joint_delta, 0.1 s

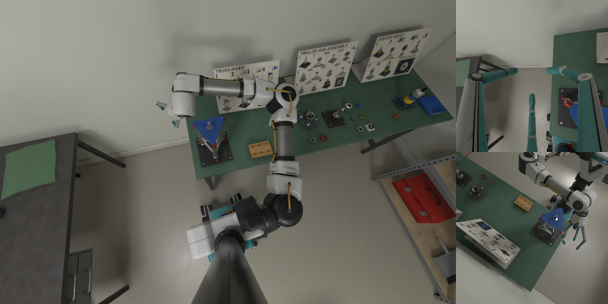R joints 104 25 -83 100 -106 76 22, 602 89 1142, 54 28 -79, -41 -74 -54, 74, tips 0 -43 200, 38 22 199, -38 22 199. Torso joints 367. Base. Camera 56 -23 1866, 34 -11 -93, -31 -95 0

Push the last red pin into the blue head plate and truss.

R501500500508481490511501t500500500i500500500m500500500 B500500500
